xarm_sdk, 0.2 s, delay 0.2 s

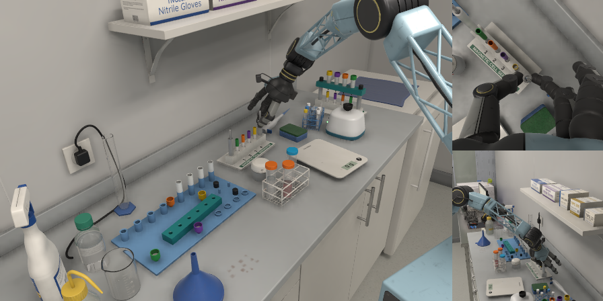R 913 -22 1003, 26 43 -87, 88 -47 2, 12, tips 0 -19 175, 30 95 176, 0 15 178, -30 96 176. Base. Camera -106 710 1592, 76 -43 -50, -52 -85 -5
arm.set_servo_cartesian([912.9, -21.8, 1002.9, 178.3, -30.1, 62.7])
arm.set_gripper_position(65)
arm.move_thumb(0.0, -19.5, 175.1)
arm.move_index(30.3, 95.1, 175.7)
arm.move_middle(0.0, 15.4, 177.8)
arm.move_ring(-30.3, 95.6, 175.9)
base.move(0.0, 0.0, 0.0)

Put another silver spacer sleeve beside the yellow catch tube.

arm.set_servo_cartesian([912.5, -20.9, 1003.7, 178.3, -30.0, 62.7])
arm.set_gripper_position(72)
arm.move_thumb(0.0, -20.5, 175.1)
arm.move_index(30.3, 95.3, 175.9)
arm.move_middle(0.0, 16.7, 177.9)
arm.move_ring(-30.3, 95.2, 176.1)
base.move(0.1, 0.0, 0.0)
